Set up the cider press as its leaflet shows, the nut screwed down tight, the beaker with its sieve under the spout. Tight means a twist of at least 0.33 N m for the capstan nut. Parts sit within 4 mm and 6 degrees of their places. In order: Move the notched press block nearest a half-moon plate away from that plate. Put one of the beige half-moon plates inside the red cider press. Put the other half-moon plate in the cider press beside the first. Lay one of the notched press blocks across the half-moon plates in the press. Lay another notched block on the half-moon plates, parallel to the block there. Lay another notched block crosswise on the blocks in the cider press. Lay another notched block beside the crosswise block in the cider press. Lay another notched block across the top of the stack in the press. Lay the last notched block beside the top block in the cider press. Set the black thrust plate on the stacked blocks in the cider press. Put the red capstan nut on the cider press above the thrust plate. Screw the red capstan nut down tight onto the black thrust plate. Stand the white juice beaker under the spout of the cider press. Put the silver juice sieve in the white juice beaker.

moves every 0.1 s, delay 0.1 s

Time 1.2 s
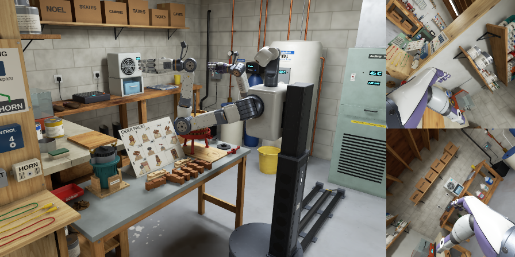C518 R530543751400496503503500600096t515488623i521606624m504606625r487607622l472604602e608615754 L446529635422500562562499578096t515512623i521394624m504394625r487393622l472396602e493611624

R500477500e500477500 L500477500e500477500
R500478500e500478500 L500478499e500478500
R500479500e501479500 L500480500e500480500
R500479500e500479500 L500479500e500479500
R500480500e500480500 L500479500e500480500
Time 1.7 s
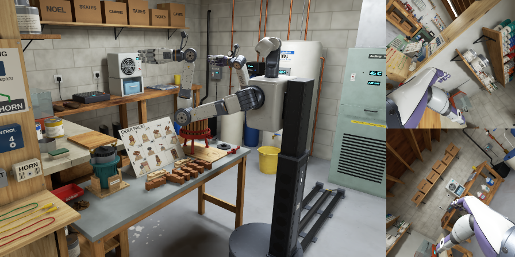C518 R530531751400496503503500600096t515488623i521606624m504606625r487607622l472604602e608603754 L446517635422500562562499578096t515512623i521394624m504394625r487393622l472396602e493599624

R500481500e500481500 L500480500e500481500
R500481500e500481500 L500481500e500481500
R500481500e500480500 L500481500e500481500
R500481500e500481500 L500481500e500481500
R500481500e500481500 L500481500e500481500
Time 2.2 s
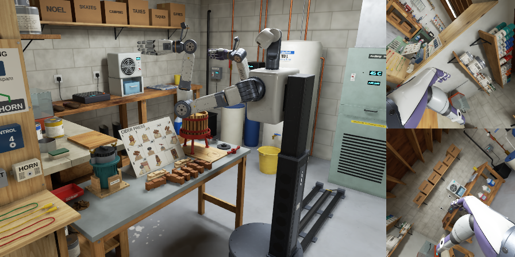C518 R530520751400496503503500600096t515488623i521606624m504606625r487607622l472604602e608593754 L446506635422500562562499578096t515512623i521394624m504394625r487393622l472396602e493588624

R500481500e500481500 L500482500e500482500
R500481500e500481500 L500482500e500482500
R500480500e500481500 L500480500e500480500
R500480500e500480500 L500479500e500480500
R500480500e500480500 L500479500e500480500
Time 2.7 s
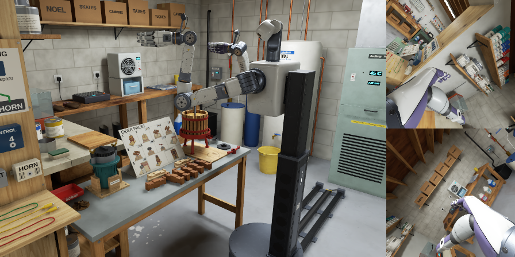C518 R530510751400496503503500600096t515488623i521606624m504606625r487607622l472604602e608582754 L446496635422500562562499578096t515512623i521394624m504394625r487393622l472396602e493578624

R500481500e501481500 L500481500e500482500
R500481500e500481500 L500481500e500481500
R500481500e500481500 L500481500e500481500
R500482500e500482500 L500482500e500482500
R500481500e500481500 L500481500e500482500
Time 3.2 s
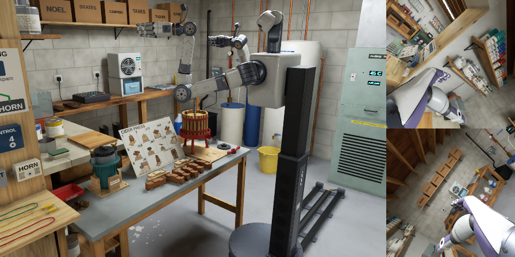C518 R530501751400496503503500600096t515488623i521606624m504606625r487607622l472604602e608574754 L446487635422500562562499578096t515512623i521394624m504394625r487393622l472396602e493570624

R500482500e501482500 L500482500e501482499
R500484500e503483499 L500484500e502484498
R500488500e504487499 L500488500e502489498
R500493500e502492500 L500493500
R500497500
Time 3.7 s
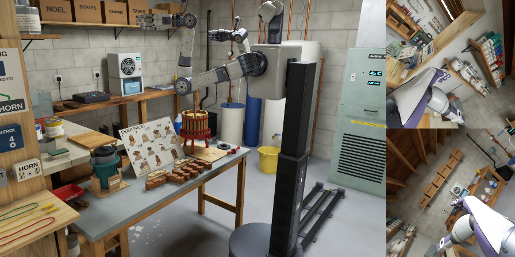C518 R530492751400496503503500600096t515488623i521606624m504606625r487607622l472604602e609565753 L446478635422500562562499578096t515512623i521394624m504394625r487393622l472396602e494561624

R500499500
hold
hold
hold
B500501501
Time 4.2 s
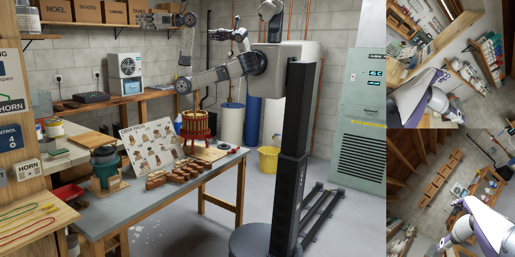C518 R530491751400496503503500600096t515488623i521606624m504606625r487607622l472604602e609564754 L446477635422500562562499578096t515512623i521394624m504394625r487393622l472396602e494561624

B500508506
B500519515
B500532525
B501544534
B503554542
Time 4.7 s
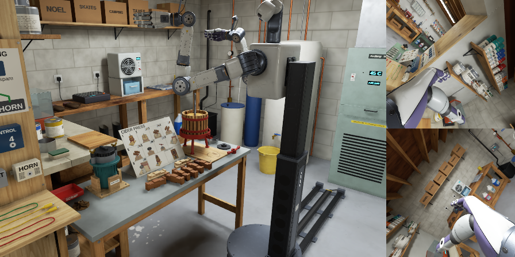C518 R519491740400495497497501600096t515488623i521606624m504606625r487607622l472604602e592564743 L441477620418500558558500582096t515512623i521394624m504394625r487393622l472396602e486560605

B505559546
B506562549
B508562549
B511558547
B512552542
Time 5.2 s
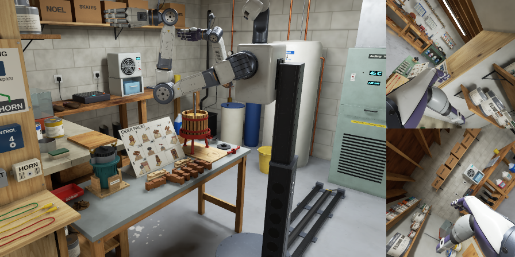C518 R476491694402496480479500598096t515488623i521606624m504606625r487607622l472604602e548564712 L421477561409500542542499591096t515512623i521394624m504394625r487393622l472396602e469560558

B512545537
B510535529
B507524520
B504511510
hold
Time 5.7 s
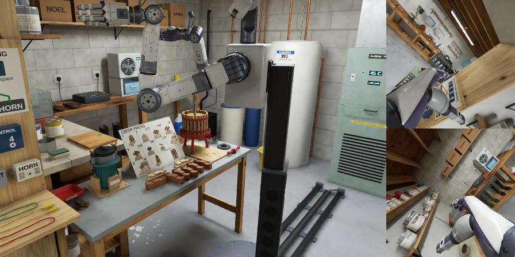C518 R453491665405496469469500595096t515488623i521606624m504606625r487607622l472604602e527564695 L412478527405500532532499595096t515512623i521394624m504394625r487393622l472396602e462560534

hold
hold
hold
hold
hold
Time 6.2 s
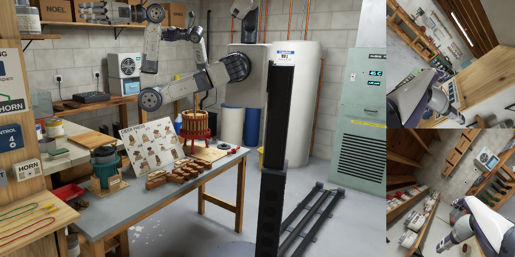C518 R454491666405496469469500595096t515488623i521606624m504606625r487607622l472604602e526564695 L414477528405500532532499595096t515512623i521394624m504394625r487393622l472396602e462560533

hold
hold
hold
hold
Ri501500500r500487501l500497502
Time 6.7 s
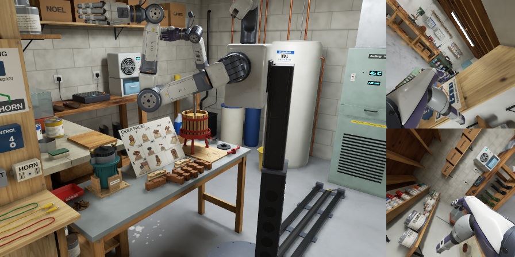C518 R453491666405496469469500595096t515488623i521606624m504606625r487607622l472604602e526564695 L413477528405500532532499595096t515512623i521394624m504394625r487393622l472396602e462560533

Ri502500500m501500500r500460494l502476507
Ri502500500m502500500r502440468l506444494
Rm502500500r503451451l507441464
Rr502478455l504465454
Rr501496477l501493469
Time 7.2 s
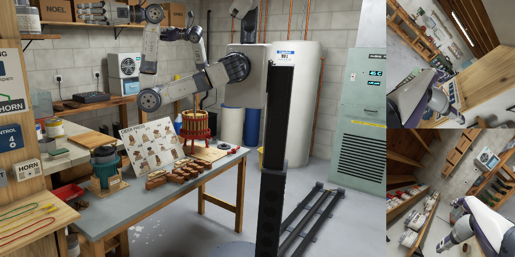C518 R453491665405496469469500595096t515488623i523606624m506606625r490540581l479540582e526564695 L413477528405500532532499595096t515512623i521394624m504394625r487393622l472396602e462560533

Rl500501487
Rt500502501i500497501m500498500r500501497
R500509498501500499500t500512501i500485501m500488500
R500522497502499497500t500511501m500488500
R499537494503498494500t500513500i501489500m500488500
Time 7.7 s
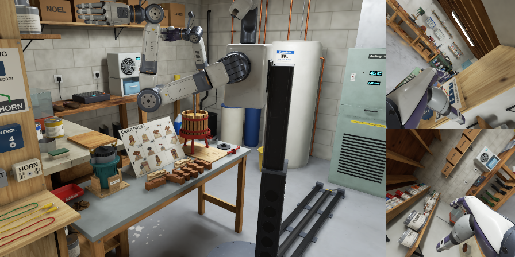C518 R453492665405496469469500595094t515492624i523599626m506602625r490540566l478539560e526565695 L413477527405500532532499595096t515512623i521394624m504394625r487393622l472396602e462560533

R498548493504497492500t500512500i501490500m500488500e524523504
R498555491506497491500t500513500i500489500m500488500e528523506
R498557491507497489500t500514500i500489500m500488500e527521504
R498557490507496488500t500511500i500494500m500488500e526519503
R498557490507496487500i500497499m500497499l500500499e525516503
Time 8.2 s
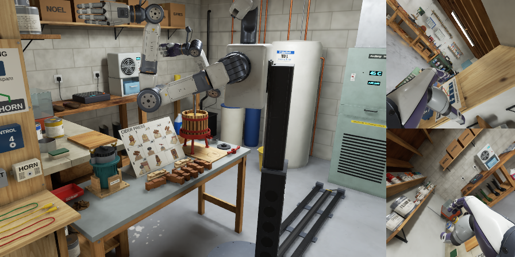C518 R452522660408516464463496593049t515515624i524578626m506580625r490541566l478539560e541579697 L413477528405500532532499595096t515512623i521394624m504394625r487393622l472396602e462560533

R499558490507495487500t500498500i500498500m500499500e524512503
R499557490508495486500t500503499i500496499m500497499e522509504
R499557491509495486500t501519496i499489499m500488498r500500498l501501498e518507503
R499556491509495486500t500501500i500499500m501500500r500499500l501500500e514506501
R499558490509495485500t500496501i500502501m500502501r500500501e511506500
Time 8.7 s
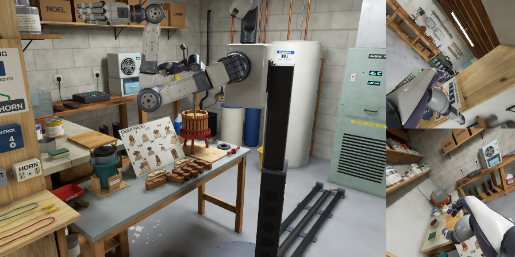C518 R452553655418543461454492588026t516528623i523569625m506569624r490541565l479539558e552584698 L413477528405500532532499595096t515512623i521394624m504394625r487393622l472396602e462561533

R500557490508496485500l500500501e508505499
R500558490509496484500e505505497
R500557490509495485500e503505496
R500558490509495485500e501506495
R500557491508495485500e498507493
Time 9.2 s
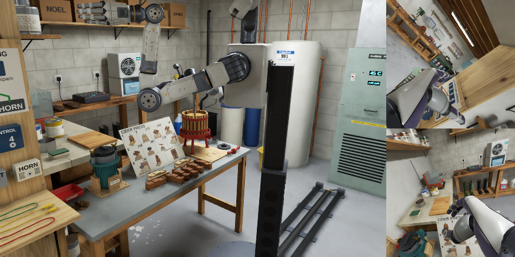C518 R453582650435567464445492583038t515520624i524573626m506574625r490540566l479539559e555587697 L413477527405500532532499595096t515512623i521394624m504394625r487393622l472396602e462560533

R500557491508495485500e496507491
R500557490508495486500e495507490
R500558490508496487500e493508488
R500558490508496487500e492509486
R500557490507496488500e492510484
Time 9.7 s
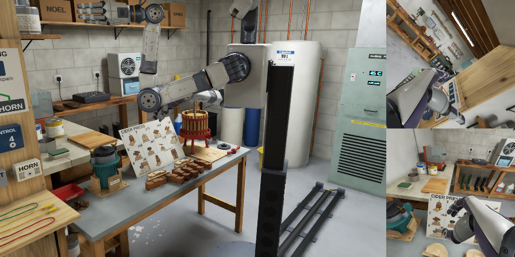C518 R453615645458586471436495577038t515520624i524573626m506574625r490540566l479539559e553591692 L413477528405500532532499595096t515512623i521394624m504394625r487393622l472396602e462560533

R500558490507496489500e492510483
R500558491506497489500e491510481
R500558491506497490500e490510479
R500560490505498493500e492511478
R500559490503499496500
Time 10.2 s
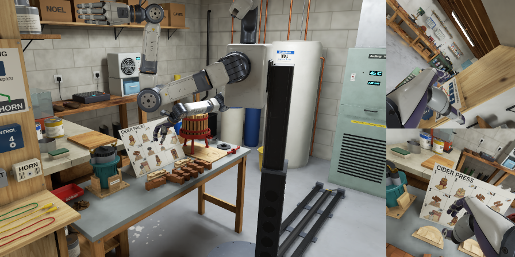C518 R454646640479596481431499572038t515520624i524573626m506574625r490540566l479539559e548596682 L413477528405500532532499595096t515512623i521394624m504394625r487393622l472396602e462560533

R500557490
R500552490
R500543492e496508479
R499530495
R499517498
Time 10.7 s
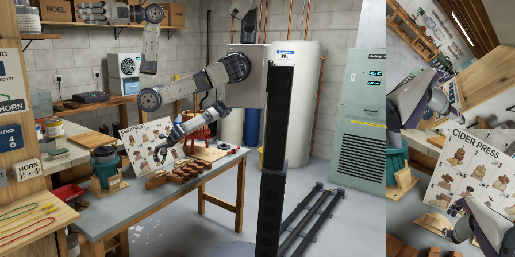C518 R454677635483597483430500571038t515520624i524573626m506574625r490540566l479539559e546602668 L413477527405500532532499595096t515512623i521394624m504394625r487393622l472396602e462560533

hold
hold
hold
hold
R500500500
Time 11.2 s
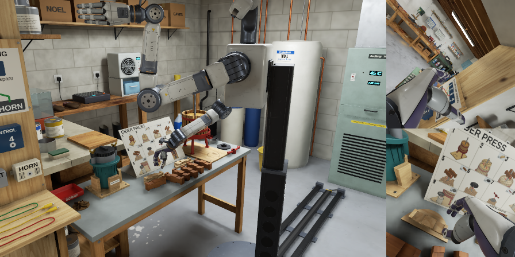C518 R454680635483597483430500571038t515520624i524573626m506574625r490540566l479539559e546603667 L413477528405500532532499595096t515512623i521394624m504394625r487393622l472396602e462560533

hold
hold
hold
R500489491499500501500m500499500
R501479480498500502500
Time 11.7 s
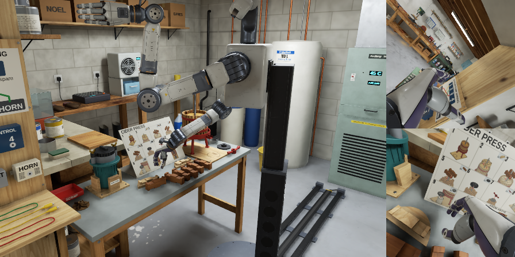C518 R454679635483597483430500571038t515520624i524573626m506574625r490540566l479539559e546603667 L413477528405500532532499595096t515512623i521394624m504394625r487393622l472396602e462560533

R502479462496501504500
R502485448495502505500e498508476
R502495443495503505500e495508469
R501505450496502505500
R501516469498501503500
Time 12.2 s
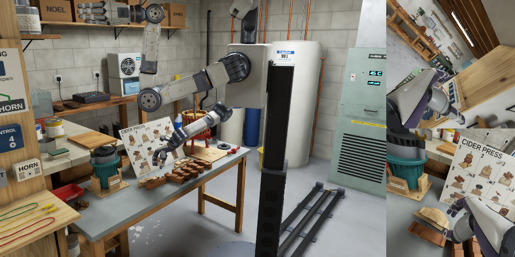C518 R455672611475594476432500573038t515520624i524573626m506573625r490540566l479539559e546607655 L413477527405500532532499595096t515512623i521394624m504394625r487393622l472396602e462560533

R501521487
R501515498499500501500
hold
hold
hold
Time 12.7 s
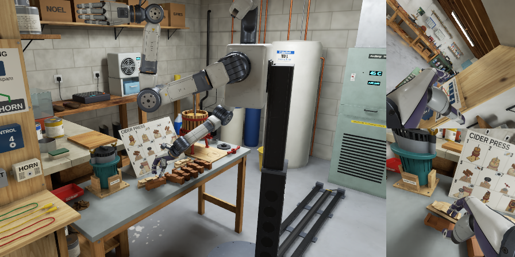C518 R456678605472593475432500574038t515520624i524573626m506573625r490540566l479539559e546608650 L413477528405500532532499595096t515512623i521394624m504394625r487393622l472396602e462560533

R499509500
R499517501500500499500
R500521501
R500519500t500501500i500499500
R500515500t500506499i500496499m500497499r500500499
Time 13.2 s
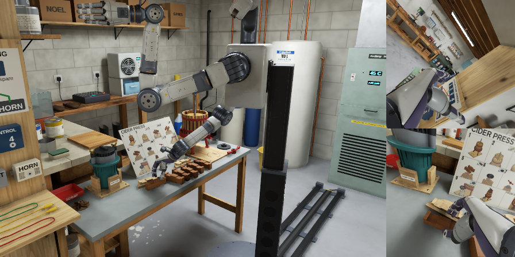C518 R455685605473593475432501574038t515520624i524573626m506573625r490540566l479539559e545608646 L413477528405500532532499595096t515512623i521394624m504394625r487393622l472396602e462560533

R500510500t500501500i500499500m501500500r500499500
Rt500507499i500496499m500497499r500500499l500500499
Rt500499500i500501500m500501500r500500501l501500500
Ri500501500m500500501
Rt500502501i500497501m500497501l500500501
